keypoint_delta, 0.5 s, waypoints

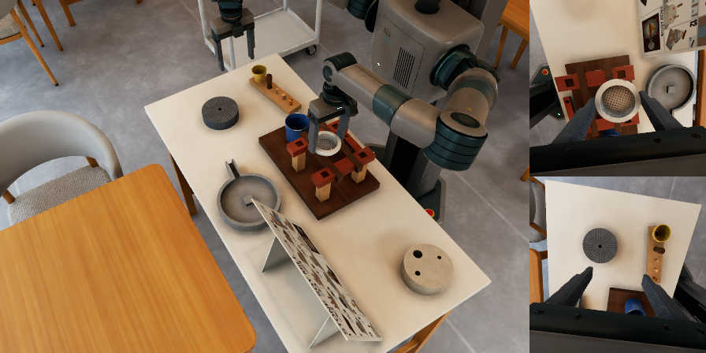R -134 1001 1217, 0 100 0, 87 0 49, 100. L 137 1016 863, -7 100 -5, -86 -9 -50, 87. Base. Camera 1258, -3 81 59, 100 4 0

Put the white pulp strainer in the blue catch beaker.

R500500501 L457523659495493500476503490 B500500500
